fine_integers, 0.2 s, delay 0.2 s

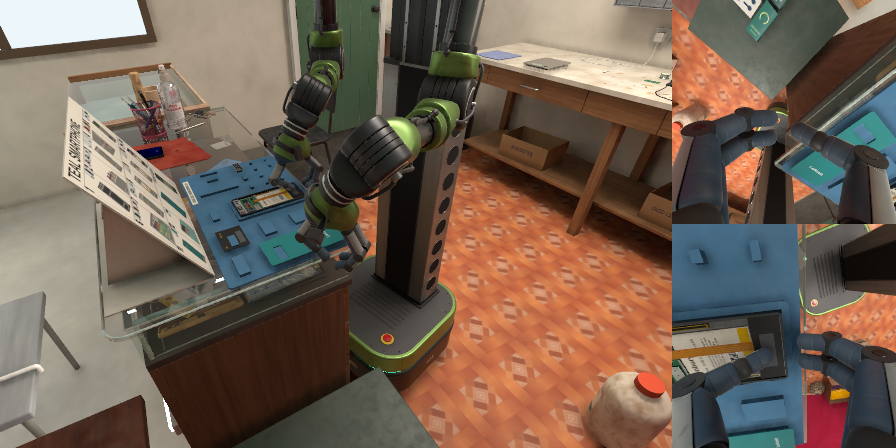R 375 -15 14, -7 3 -100, -97 24 7, 23, tips 0 -20 126, 12 21 131, -12 21 130. L 535 286 57, 0 0 -100, 41 -91 0, 13, tips 0 16 130, 12 -14 131, -12 -14 131. Base. Camera 862 657 501, -54 -60 -59, -73 69 -3
37454,-1543,1379,19113,-24409,-979,2343,0,-1950,12639,1152,2107,13051,-1151,2098,13045,53456,28569,5703,30697,6531,12,1266,0,1556,12962,1152,-1425,13069,-1151,-1415,13073,0,0,0

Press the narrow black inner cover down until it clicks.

37159,-1578,1257,19027,-24327,-1074,3025,0,-2581,13291,1151,2118,13043,-1151,2113,13043,53513,28565,5700,30698,6530,5,1223,0,1572,13001,1152,-1416,13079,-1151,-1390,13059,12,-9,-1
